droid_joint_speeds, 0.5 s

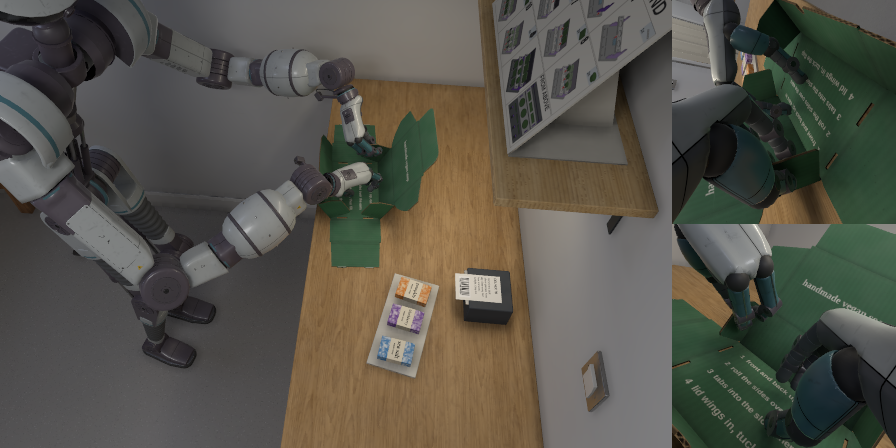R joints 46 9 -51 90 29 -49 17, 679 239 892, 11 34 -93, 74 60 30, 37, tips 23 29 153, 30 86 155, 6 86 154. L joints 22 38 -2 103 64 -65 -83, 687 370 927, 60 14 -79, -21 98 2, 0, tips 21 -47 153, 35 -65 154, 5 -63 153. Torso joints 547. Base. Camera 916 -831 2220, -16 56 -81, 96 28 0

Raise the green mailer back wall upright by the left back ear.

[0.01, -0.01, 0.00, -0.01, 0.01, 0.00, 0.00, 0.63, -0.002, 0.001, 0.000, 0.000, 0.000, 0.000, 0.000, 0.000, 0.000, -0.27, -0.07, 0.08, 0.11, -0.07, 0.38, -0.28, 1.00, 0.000, 0.000, 0.000, 0.000, 0.000, 0.000, 0.000, 0.000, 0.000, -0.001, 0.000, 0.000, 0.000]
